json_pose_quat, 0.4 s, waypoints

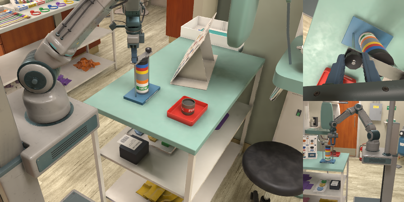R 511 -45 222, 0 0 -100, 85 53 0, 29. Base. Camera -455 -750 820, 69 44 -57, 54 -84 0
{"arm": {"position": [0.511, -0.045, 0.222], "rotation": [0.002, 0.484, 0.875, 0.000], "gripper": 0.029}, "base": [0.000, 0.000, 0.000]}

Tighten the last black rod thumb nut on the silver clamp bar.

{"arm": {"position": [0.510, -0.045, 0.221], "rotation": [0.002, 0.732, 0.681, -0.001], "gripper": 0.018}}
